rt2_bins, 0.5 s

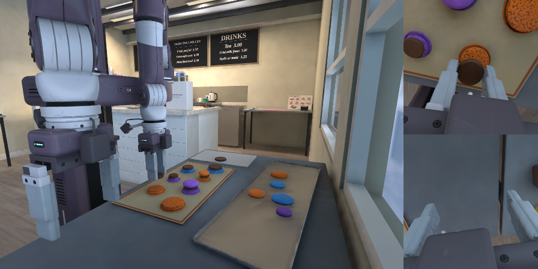R 286 -375 120, 1 0 -100, 0 -100 0, 94. L 213 -77 61, 1 1 -100, 0 -100 -1, 35. Base. Camera 554 -580 285, -36 91 -18, 93 37 0

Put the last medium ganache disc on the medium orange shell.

0 128 128 128 128 128 128 1 127 126 123 128 128 128 162 128 128 128
